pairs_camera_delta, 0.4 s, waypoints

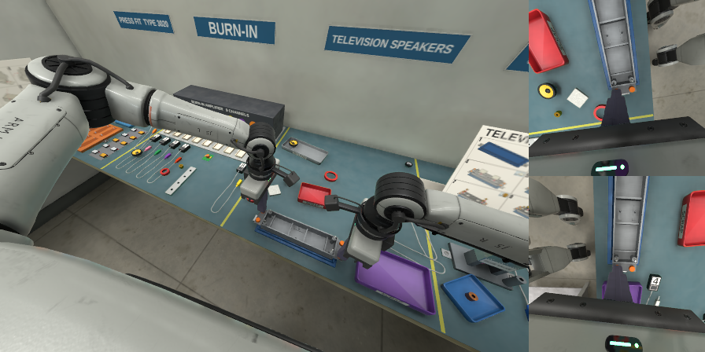R 208 206 464, 0 67 74, 52 -64 57, 0. L -8 100 560, 0 67 74, -46 66 -59, 0. Base. Camera 529, 0 -68 -74

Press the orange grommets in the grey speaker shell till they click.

R: position x=+0 y=+3 z=+3 rotation rx=-0.9 ry=-0.2 rz=+0.1 grip=+1 | L: position x=+1 y=+3 z=+2 rotation rx=-0.6 ry=+0.0 rz=+0.0 | base forward=+0 left=+0 turn_left=+0.0
